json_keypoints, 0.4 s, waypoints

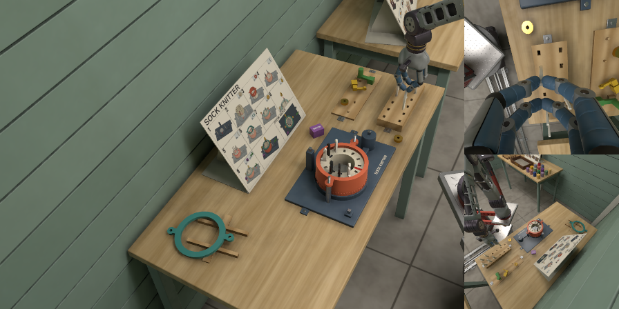R 439 -402 160, 0 0 -100, 74 -67 0, 0, tips 19 -8 145, 18 7 145, -18 5 145, -18 -5 145. Camera 1029 940 1335, 2 -69 -72, -99 8 -10
{"arm": {"points": [439.6, -402.1, 280.1, 432.0, -395.7, 160.1, 446.8, -409.2, 160.1], "thumb": [18.5, -8.1, 145.3], "index": [18.4, 7.4, 145.4], "middle": [-18.4, 4.8, 145.1], "ring": [-18.4, -4.8, 145.0]}}

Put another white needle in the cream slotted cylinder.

{"arm": {"points": [506.5, -310.9, 312.1, 503.9, -301.2, 192.1, 509.8, -320.4, 192.1], "thumb": [18.5, 14.0, 132.4], "index": [18.4, -24.2, 125.2], "middle": [-18.4, -25.7, 124.9], "ring": [-18.4, 24.6, 124.8]}}
